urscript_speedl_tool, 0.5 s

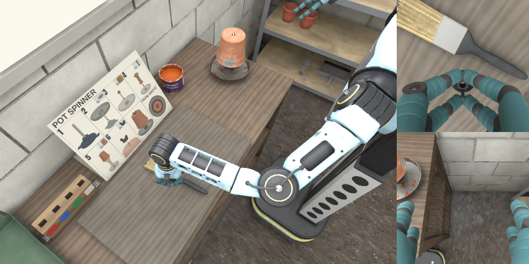R 464 671 1073, -52 79 33, 54 0 84, 112, tips 19 -66 132, 19 66 132, -19 66 131, -19 -66 131. L -99 837 331, -1 100 0, 100 1 -3, 0, tips 19 6 130, 19 -8 130, -19 -7 130, -19 7 130. Base. Camera 935, -1 85 53, 100 1 0

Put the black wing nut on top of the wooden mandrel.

speedl(in_tool([-0.001, 0.000, -0.001, 0.00, 0.00, 0.00]), a=5) # right
rq_move(1) # right
set_thumb([0.000, 0.000, 0.000]) # right
set_index([0.000, 0.000, 0.000]) # right
set_middle([0.000, 0.000, 0.000]) # right
set_ring([0.000, 0.000, 0.000]) # right
speedl(in_tool([0.000, 0.001, -0.001, 0.00, 0.00, 0.00]), a=5) # left
rq_move(255) # left
set_thumb([0.000, 0.000, 0.000]) # left
set_index([0.000, 0.000, 0.000]) # left
set_middle([0.000, 0.000, 0.000]) # left
set_ring([0.000, 0.000, 0.000]) # left
set_base([0.047, -0.262, 0.198])
